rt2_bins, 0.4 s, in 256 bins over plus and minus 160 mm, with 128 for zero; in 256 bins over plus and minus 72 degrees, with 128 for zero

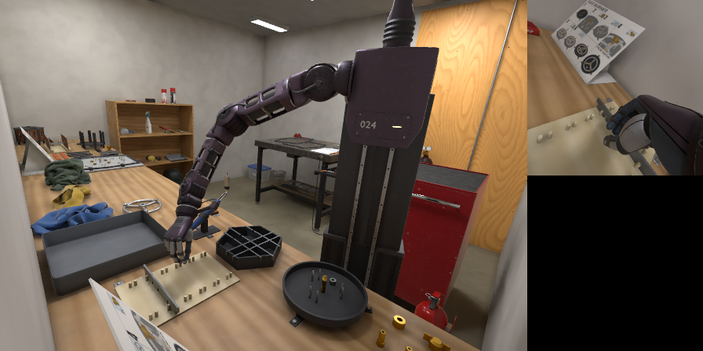R 321 -444 86, 8 20 -98, 99 12 11, 8, tips 12 29 105, 20 49 105, 5 49 105, -8 34 56, -18 33 50. Base. Camera 796 7 521, -87 -40 -27, -43 90 6

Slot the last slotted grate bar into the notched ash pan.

0 166 119 117 134 128 90 230 128 128 128 128 128 128 128 128 128 128 128 128 128 128 128 128 128 128
